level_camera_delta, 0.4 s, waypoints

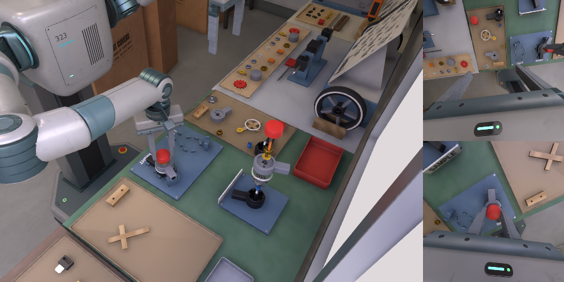R -119 739 617, 0 100 0, -95 0 -33, 42. L 63 508 890, 0 100 0, -55 0 -83, 128. Base. Camera 1642, 3 74 67, 100 -4 0

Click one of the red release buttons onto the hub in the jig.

R500503503500499500490 L500500500 B500500500
